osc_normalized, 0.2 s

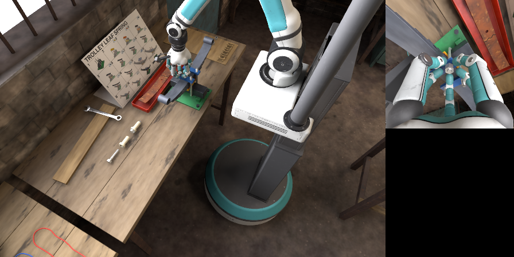R 484 35 1019, 0 0 -100, -5 -100 0, 29, tips 0 -23 146, 21 -7 146, 13 18 146, -14 18 146, -22 -7 146. Base. Camera 33 795 1923, 24 -47 -85, -89 -45 0

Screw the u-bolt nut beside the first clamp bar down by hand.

[0.002, 0.000, 0.002, -0.003, 0.002, 0.622, 0.62, 0.000, 0.000, 0.000, 0.000, 0.000, 0.000, 0.005, 0.006, 0.000, 0.000, 0.000, 0.000, 0.000, 0.000, 0.000, 0.000, 0.000, 0.000]
